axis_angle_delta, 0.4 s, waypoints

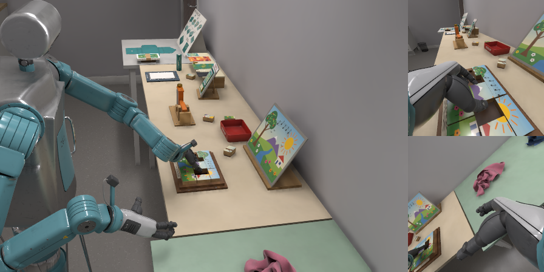R 386 -275 156, 44 82 -37, 71 -56 -41, 96, tips 15 -12 123, 21 106 124, 4 106 125. L 585 134 38, 64 1 -77, 0 -100 -1, 30, tips 14 -16 124, 15 -75 125, 6 -45 62. Base. Camera 319 -1123 842, 20 86 -47, 98 -21 3

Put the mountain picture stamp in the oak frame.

right position: 0.0 0.0 0.0
left position: 0.0 0.0 -0.4; rotation: -0.62 0.02 -0.78 0.1; gripper: 3.1; thumb: 0.0 0.1 0.0; index: 0.0 -0.2 0.0; middle: 0.0 0.0 0.0
base: 0.0 0.0 0.0
